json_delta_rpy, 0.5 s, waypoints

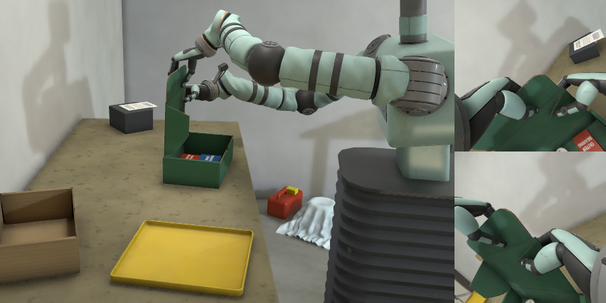R 635 -74 184, -2 99 -14, 100 2 1, 4, tips 13 32 103, 17 48 104, 3 50 104. L 636 -52 235, 14 0 -99, -99 -1 -14, 0, tips 12 -36 103, 17 -45 105, 4 -46 105. Base. Camera 307 1300 537, 13 -93 -34, -99 -15 4

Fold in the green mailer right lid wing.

{"right": {"position": {"x": 2.1, "y": 4.2, "z": -1.5}, "rotation": {"roll": 0.0, "pitch": 0.1, "yaw": 0.1}, "grip": 0.00, "thumb": {"thumb_x": 3.1, "thumb_y": 20.7, "thumb_z": -9.9}, "index": {"index_x": -0.4, "index_y": -13.0, "index_z": -5.3}, "middle": {"middle_x": 0.2, "middle_y": -2.3, "middle_z": -1.4}}, "left": {"position": {"x": 1.7, "y": 0.9, "z": -1.1}, "rotation": {"roll": 0.1, "pitch": 0.1, "yaw": 0.0}, "thumb": {"thumb_x": 2.8, "thumb_y": -21.8, "thumb_z": -10.9}, "index": {"index_x": -0.5, "index_y": 17.8, "index_z": -8.6}, "middle": {"middle_x": -0.1, "middle_y": 10.9, "middle_z": -5.9}}, "base": {"forward": 0.0, "left": 0.1, "turn_left": 0.0}}
